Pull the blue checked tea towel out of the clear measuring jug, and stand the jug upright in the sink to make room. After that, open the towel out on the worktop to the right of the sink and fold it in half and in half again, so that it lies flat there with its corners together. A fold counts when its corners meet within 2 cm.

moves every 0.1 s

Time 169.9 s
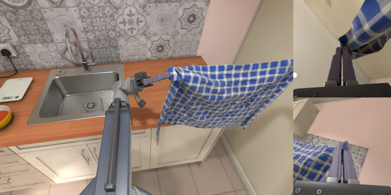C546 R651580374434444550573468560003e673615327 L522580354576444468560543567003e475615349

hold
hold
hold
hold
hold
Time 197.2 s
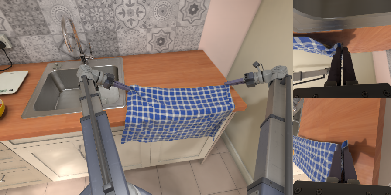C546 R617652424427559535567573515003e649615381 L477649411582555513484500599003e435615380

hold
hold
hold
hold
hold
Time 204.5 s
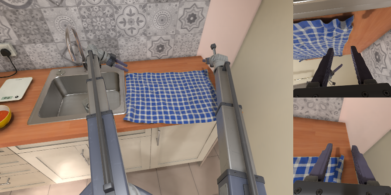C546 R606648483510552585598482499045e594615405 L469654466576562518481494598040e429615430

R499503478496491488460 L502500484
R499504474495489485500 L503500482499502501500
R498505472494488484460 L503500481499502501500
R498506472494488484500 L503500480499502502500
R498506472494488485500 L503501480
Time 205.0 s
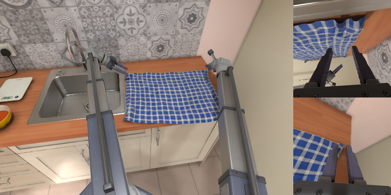C546 R605651471508557581589459520013e593615395 L470655458576564516484495599045e431615424

R499506472494488485500 L504500480499502501500
R499506472495487485500 L504501480499502501500
R498506473495487485500 L503501480500502501500
R498506473495487486500 L503501480500502502500
R498506472495487486500 L503501481499502502500
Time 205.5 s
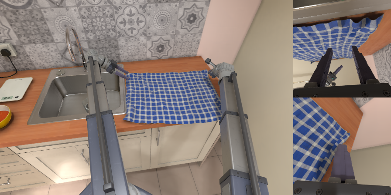C546 R604654457506563577569441543000e593615384 L471656448574566513487495599045e433615416

R498506472495486486500 L504502481499502502500
R498507472494486486500 L504502480499502502500
R499507472494486486500 L503502480499502502500
R499507472494486486500 L503502481499501502500
R499508472494486487500 L503503481499501502500
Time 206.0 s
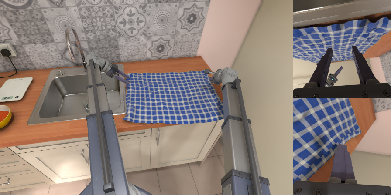C546 R603658443505569572539433563000e593615374 L473658439572569509490497599045e436615409

R499508472494485488500 L504504481499501503500
R499508471493485488500 L503504481499501504500
R498508471493485488500 L503504482499501504500
R498508471493485488500 L503505482498501504500
R499509472493485489500 L503506483498501504500
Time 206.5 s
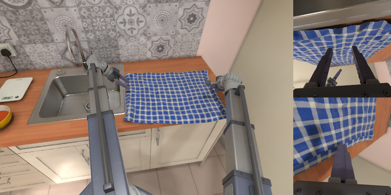C546 R602663429502577564506436576000e593615365 L474661430568573506492499600045e439615401

R499507476494487491500 L503505485499501504500
R500504482496491494500 L502503489499500503500
R500502490498495497500 L501501494499500502500
hold
L501499499
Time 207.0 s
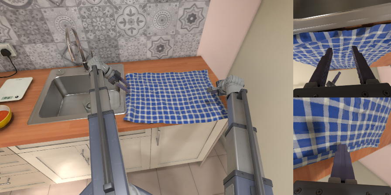C546 R601665422501580560489441580000e593615360 L475662425565576505493500600045e442615398

hold
hold
R501500493499500500500 L501502498500500503500
R502500485499500501500 L501506497500500506500
R502501478498500501500 L501510497500500509500
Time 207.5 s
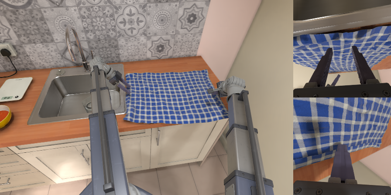C546 R601665419501581559489442580000e593615358 L475664425562578504493500600045e444615398

R502502474498499502500 L501512498499500511500
R502503472497499502500 L501513499499500512500
R503504471495500502500 L501512499499500513500
R504508473492500501500 L500511499499500513500
R505512476489500501500 L500510499499500512500
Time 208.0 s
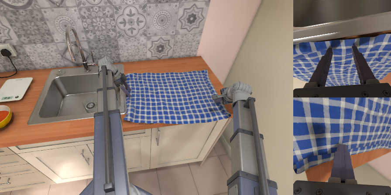C546 R603669405498586551490449586000e595615349 L475671425543590503493501600045e453615398

R505512485488499501500 L500508500500500509500
R504510493490500501500 L501505499500500507500
R503505498494500500500 L501502499500500504500
hold
hold
L500501500500500500490
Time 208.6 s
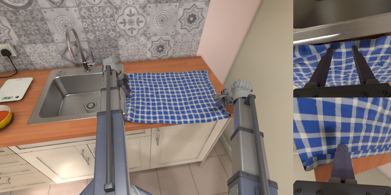C546 R604672402497591540490460591000e597615353 L475673425535594503493500600045e458615399

L500500500500500500490
L500500500500500500490
L500500500500500501490
L500501500500500501490
L500501501500500501490
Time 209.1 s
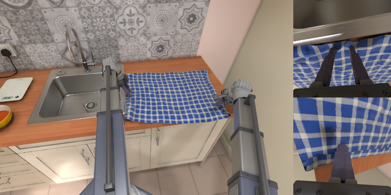C546 R604672402497591541490459591000e597615354 L475673425535594503493500600028e457615399

L500500501500500501490
L500500502500500500490
L500500501500500501490
L499501501500499501490
L498501501500499501493
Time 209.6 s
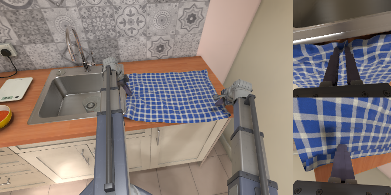C546 R604672402497591541490459591000e597615354 L476673425536593503493500600012e458615399

L498501502500500501494
L498501501499500501495
hold
hold
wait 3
R499500502
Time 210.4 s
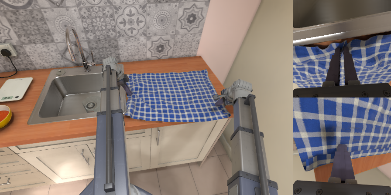C546 R604672402497591541490459591000e597615354 L476673425536593502493500600007e457615399

R499500503499500500500
hold
hold
hold
R505499502
R510499503500500500500
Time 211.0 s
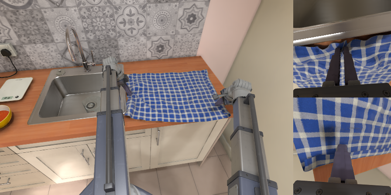C546 R604672403497592540490460591000e597615355 L476673425536593502493500600007e457615399

R515499505501500500500
R517498508
R518497510502500500500
R518497512503500500500
R516498514
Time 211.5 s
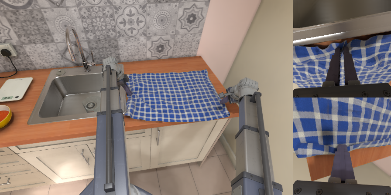C546 R613671407497590543490457590000e605615357 L476673425536593502493500600007e457615399

R514499516
R512500517499500500500
R510501518
R508501520498500500500
R505501519498500500500
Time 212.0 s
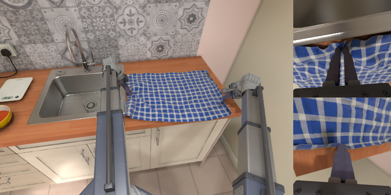C546 R619671415497591542490458590000e610615366 L476673425536593502493500600007e457615399

R503501516498500500500
R502501512
R501500507
hold
hold
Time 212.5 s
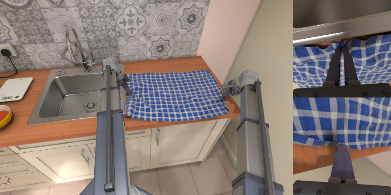C546 R620672420497591541490459591000e612615372 L476673425536593502493500600007e457615399

hold
hold
hold
hold
hold
